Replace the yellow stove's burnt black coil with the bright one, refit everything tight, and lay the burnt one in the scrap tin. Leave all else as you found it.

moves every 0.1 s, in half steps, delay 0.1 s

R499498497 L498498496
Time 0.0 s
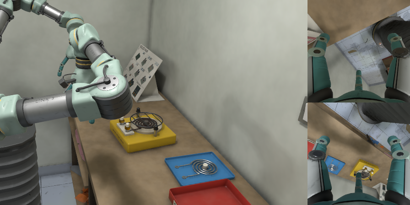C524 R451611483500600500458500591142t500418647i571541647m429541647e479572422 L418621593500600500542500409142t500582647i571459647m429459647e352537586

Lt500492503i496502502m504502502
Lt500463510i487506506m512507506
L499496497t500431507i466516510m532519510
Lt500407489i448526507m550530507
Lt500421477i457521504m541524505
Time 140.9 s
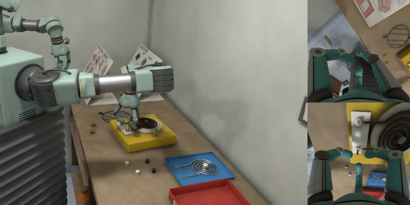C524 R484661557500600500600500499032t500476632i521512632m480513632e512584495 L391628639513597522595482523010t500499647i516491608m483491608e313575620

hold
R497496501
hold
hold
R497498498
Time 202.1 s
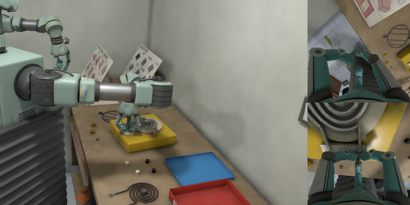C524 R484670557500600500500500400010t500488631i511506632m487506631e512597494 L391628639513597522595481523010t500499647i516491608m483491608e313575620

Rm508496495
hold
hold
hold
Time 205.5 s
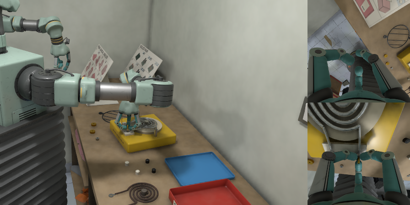C524 R484668558500600500500500400010t500488632i510506632m487507632e512596494 L391628639513597522595482523010t500499647i516491608m483491608e313575620

hold
R498502499
hold
hold
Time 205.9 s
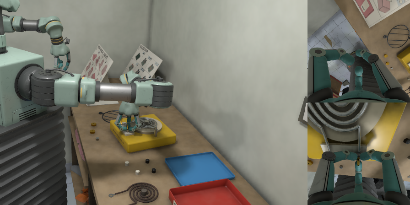C524 R484669558500600500500500400010t500488632i510506632m487507632e512597494 L391628639513597522595482523010t500499647i516491608m483491608e313575620

hold
R497496498t500502498i498499498m503498498
Rt500500499i499500500m501500500
R498494499t500498500i501501500m499501500
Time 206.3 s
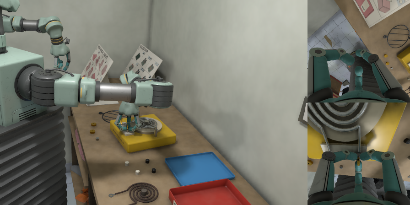C524 R484669557500600500500500400010t500487632i511506632m487506632e512597494 L391629639513597522595482523010t500499647i516491608m483491608e313575620

R498492499t500497500i503502500m497502500
R498490499t500495501i504502500m496502500
R499486497t500494500i507504500m496503500
R499468497t500495500
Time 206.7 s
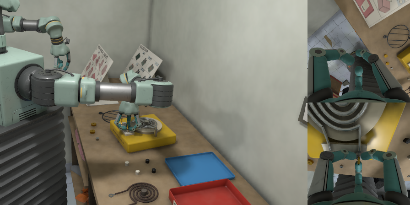C524 R484668557500600500500500400018t500483632i514508632m484509632e512596494 L391629639513597522595482523010t500499647i516491608m483491608e313575620

R498448499t500497500m498502501
R496434500
R488438500
R467470501
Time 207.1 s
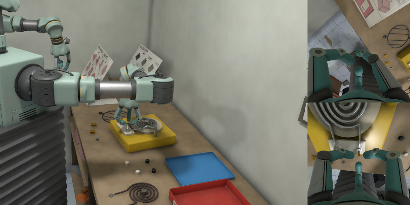C524 R483658558500600501500501400025t500480632i518510632m482510633e512591494 L391628639513597522595482523010t500499647i516491608m483491608e313575620

R443506505
R420538508
R408552509
R400558510
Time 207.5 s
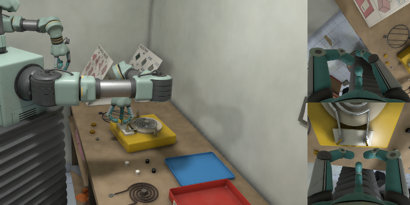C524 R471663559500600500500500400025t500480632i518510632m482510633e510595502 L391629639513597522595482523010t500499647i516491608m483491608e313575620

R400560510
R403562509
R411564507
R437562504
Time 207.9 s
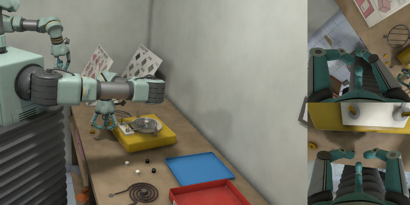C524 R453675561501600500500500400025t500480632i518510632m482510633e505605515 L391629639513597522595482523010t500499647i516491608m483491608e313575620

R464554502
R487534499
hold
hold
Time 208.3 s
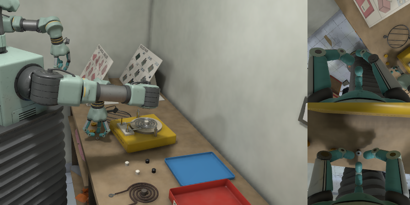C524 R448682562500600500499500400025t500480632i518510632m482510633e502610519 L391629639513597522595482523010t500499647i516491608m483491608e313575620

hold
hold
R498512499
R498526499
R499532497
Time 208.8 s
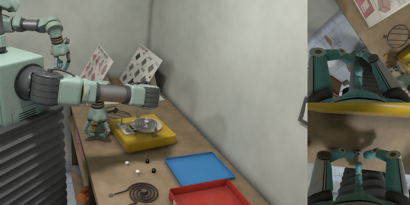C524 R448684562500600500499500400025t500480632i518510632m482510633e502612518 L391628639513597522595482523010t500499647i516491608m483491608e313575620

R499526497
R501514498
hold
hold
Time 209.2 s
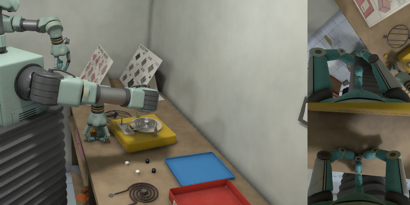C524 R448688562500600500499500400025t500480632i518510632m482510633e501614518 L391629639513597522595482523010t500499647i516491608m483491608e313575620

hold
Rt500506500i496498500m504498500
hold
R498498499i496498500m504497500
Rt500504500i496498500m505497500
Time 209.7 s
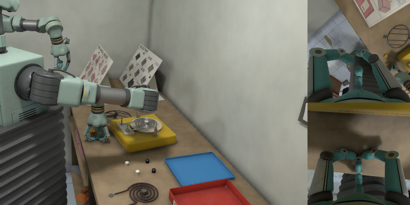C524 R448688562500600500500500400016t500485632i515509632m485508633e501614518 L391629639513597522595482523010t500499647i516491608m483491608e313575620

Rt500503500i496498500
Rt500504500i496498500m505498500
Rt500500499i498499499m502499498
R499498497t500502497i495497496m505497495
Rt500505496i492495494m508495493
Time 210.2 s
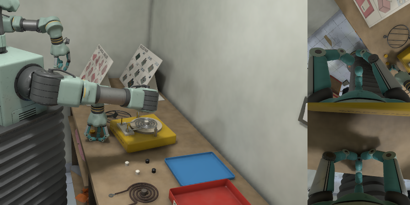C524 R448688562500600500500500400012t500487633i513507633m488507633e501614518 L391629639513597522595482523010t500499647i516491608m483491608e313575620

Rt500506496i492495493m509495493
R503486499i492496495m508495495
R506468501
R521444508
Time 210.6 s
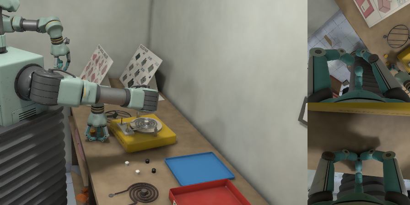C524 R449687562500600500500500400010t500487632i512506632m488506632e502613518 L391629639513597522595482523010t500499647i516491608m483491608e313575620

R540430515
R560420525
R569418528
R573418530
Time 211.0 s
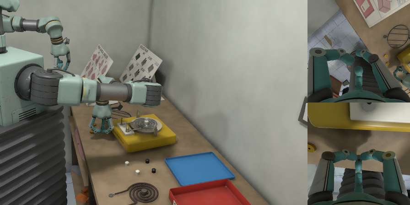C524 R456675565500600500500500400010t500487632i512506632m488506632e505603515 L391629639513597522595482523010t500499647i516491608m483491608e313575620

R574420529
R569428528
R563440527
R547468519
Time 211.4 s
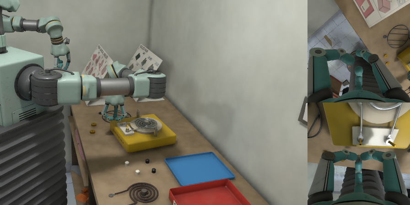C524 R470661571500600500500500400010t500487632i512506632m488506632e507593511 L391629639513597522595482523010t500499647i516491608m483491608e313575620

R529500510
R511520502
R503516499
hold
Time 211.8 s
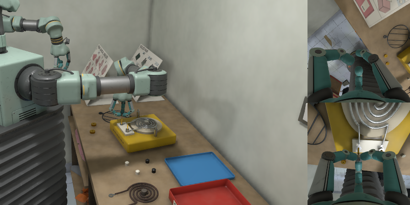C524 R475661573500600500500500400010t500487632i512506632m488506632e507594511 L391629639513597522595482523010t500499647i516491608m483491608e313575620

hold
hold
R497500498
R496504500
R496508500
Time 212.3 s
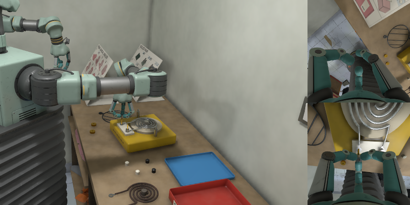C524 R475662573500600500500500400010t500487632i512506632m488506632e507594511 L391628639513597522595482523010t500499647i516491608m483491608e313575620

R498510499
R499510497
R499510497
R499510497
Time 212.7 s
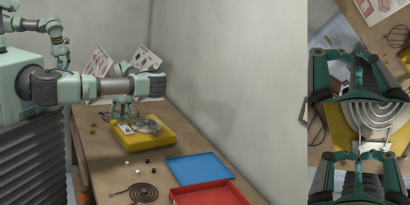C524 R475664573500600500500500400010t500487632i512506632m488506632e507595511 L391629639513597522595482523010t500499647i516491608m483491608e313575620

R498510499
R498510499
R499510497
R499510497
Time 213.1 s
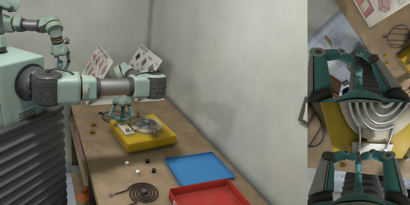C524 R475666573500600500500500400010t500487632i512506632m488506632e507597511 L391629639513597522595482523010t500499647i516491608m483491608e313575620

R499510497
R498510499
R498510499
R498510499
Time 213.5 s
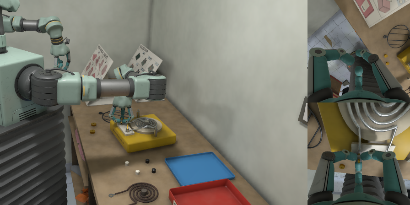C524 R475669573500600500500500400010t500487632i512506632m488506632e507598512 L391628639513597522595482523010t500499647i516491608m483491608e313575620

R499510497
R499510497
R499508497
R499506497
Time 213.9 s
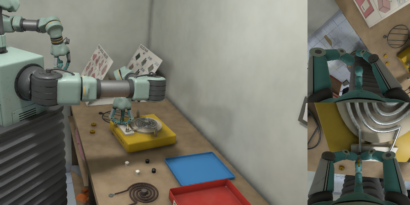C524 R475671573500600500500500400010t500487632i512506632m488506632e507599512 L391629639513597522595482523010t500499647i516491608m483491608e313575620

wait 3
Rt500502498i496498497m504497497
Rt500501500i499500500m501500500
R498496499t500498500i501501500m499501500
R498494499t500497500i503502500m498502500
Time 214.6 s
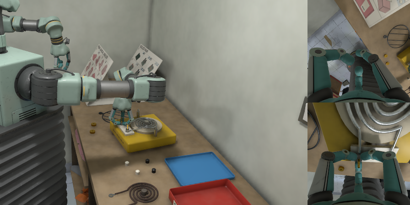C524 R475671573500600500500500400012t500486632i512507632m487507632e507600512 L391629639513597522595482523010t500499647i516491608m483491608e313575620

R498492499t500496500i503502500m497502500
R499486497t500492500i507504500m493504500
R499466497t500492500i507504500m493504500
R499446497
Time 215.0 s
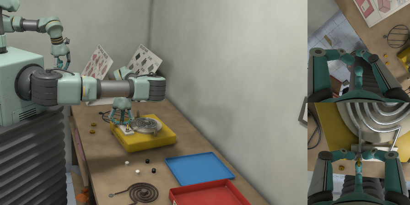C524 R475669573500600500500500400026t500479632i518510632m482510632e507598511 L391629639513597522595482523010t500499647i516491608m483491608e313575620

R497434498500498500500t500497500
R489436498500492500500t500499501i501501501
R464460502499470502500t500499501
R439486505500444500500
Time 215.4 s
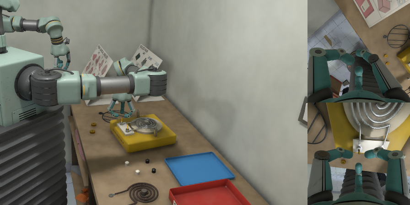C524 R473659573500600500506500400032t500476633i521512633m479512632e507592512 L391628639513597522595482523010t500499647i516491608m483491608e313575620

R418510508500418500500
R413520508500400500500
R414524506500392500500
R417526506500388500500
